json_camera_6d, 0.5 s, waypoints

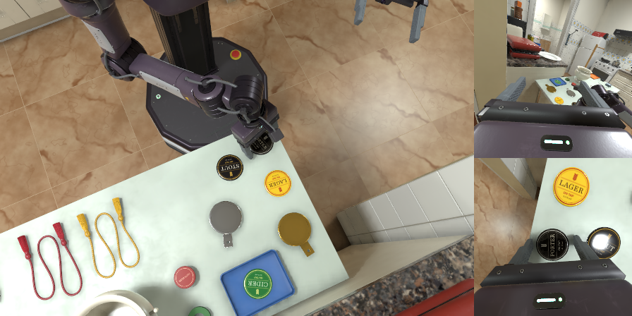R 64 -40 979, 21 45 87, -72 67 -17, 82. L 295 -258 742, -22 96 -17, -96 -25 -14, 110. Camera 1713, 0 -25 -97
{"right": {"position": [0.064, -0.040, 0.979], "rotation": [0.660, 0.592, -0.463, -0.722, 0.671, -0.170], "gripper": 0.082}, "left": {"position": [0.295, -0.258, 0.742], "rotation": [0.179, -0.134, -0.975, -0.958, -0.250, -0.142], "gripper": 0.110}}

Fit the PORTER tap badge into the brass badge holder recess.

{"right": {"position": [0.064, -0.039, 0.983], "rotation": [0.662, 0.593, -0.458, -0.722, 0.670, -0.174], "gripper": 0.066}, "left": {"position": [0.295, -0.258, 0.742], "rotation": [0.178, -0.135, -0.975, -0.958, -0.249, -0.140], "gripper": 0.110}}
